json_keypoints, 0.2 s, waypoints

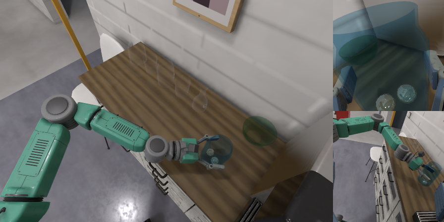R 322 -161 353, 4 98 -21, 100 -3 6, 116. L 633 176 116, 82 -54 -17, -55 -83 -4, 87. Base. Camera 371 100 698, 30 46 -84, 82 -57 -1
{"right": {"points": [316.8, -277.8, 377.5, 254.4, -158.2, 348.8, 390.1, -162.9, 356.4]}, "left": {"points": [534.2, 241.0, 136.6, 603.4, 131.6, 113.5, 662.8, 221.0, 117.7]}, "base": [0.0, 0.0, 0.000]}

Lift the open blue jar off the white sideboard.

{"right": {"points": [316.7, -277.4, 377.6, 254.3, -157.8, 348.8, 390.0, -162.4, 356.5]}, "left": {"points": [554.2, 249.3, 144.6, 631.7, 151.2, 111.0, 681.3, 234.1, 124.9]}, "base": [0.1, -0.2, 0.000]}
